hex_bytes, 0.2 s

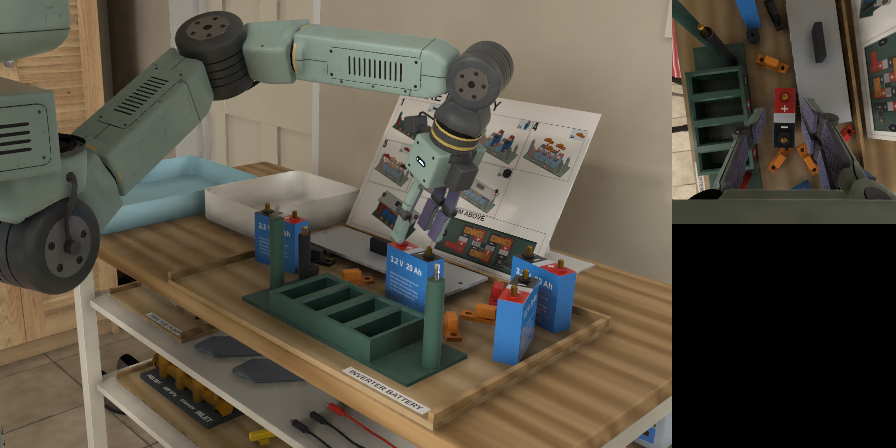R 120 340 1036, -23 91 35, 82 -1 57, 46. Base. Camera 471, 1 31 95, 100 -2 0

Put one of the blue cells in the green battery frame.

77F7FE8FE8008008009CF800800800
